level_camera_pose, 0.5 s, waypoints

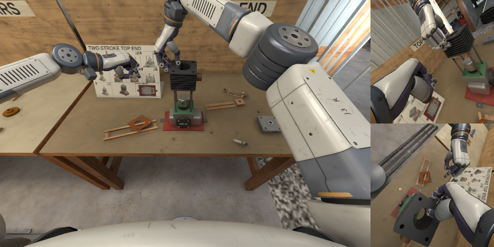R -46 262 496, 34 94 0, -94 34 -1, 20, tips 15 30 125, 21 65 126, 4 65 126, -12 63 122, -28 60 109. L -200 307 513, 38 87 31, -67 50 -55, 0, tips 21 -44 80, 17 -48 125, 6 -43 75, -10 -40 67, -23 -39 60. Base. Head 0 50. Camera 574, 0 77 64, 100 0 0
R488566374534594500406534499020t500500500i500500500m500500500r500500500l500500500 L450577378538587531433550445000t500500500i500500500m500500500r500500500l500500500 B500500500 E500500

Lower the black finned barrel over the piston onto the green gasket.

R488567373537593500407537495005t499533486i499480493m500490496r500495498l500501500
